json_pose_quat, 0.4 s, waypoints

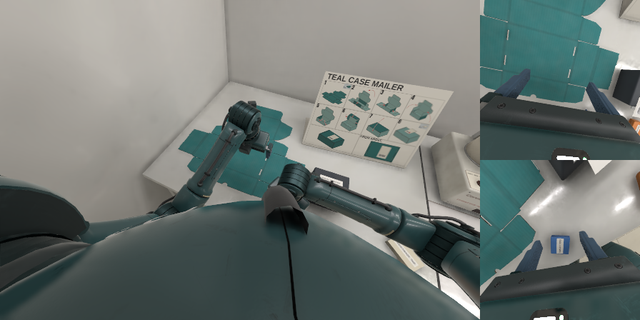R 339 -85 818, 10 -7 -99, -62 -78 -1, 73. L 490 46 905, 34 -7 -94, -22 -98 0, 110. Base. Head 11 54. Camera 101 13 1377, 58 11 -81, 18 -98 0
{"right": {"position": [0.339, -0.085, 0.818], "rotation": [0.016, 0.943, -0.327, 0.057], "gripper": 0.073}, "left": {"position": [0.490, 0.046, 0.905], "rotation": [0.019, 0.978, -0.109, 0.174], "gripper": 0.110}, "base": [0.000, 0.000, 0.000], "head": [0.184, 0.943]}

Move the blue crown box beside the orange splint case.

{"right": {"position": [0.324, -0.064, 0.785], "rotation": [0.020, 0.887, -0.460, 0.037]}}
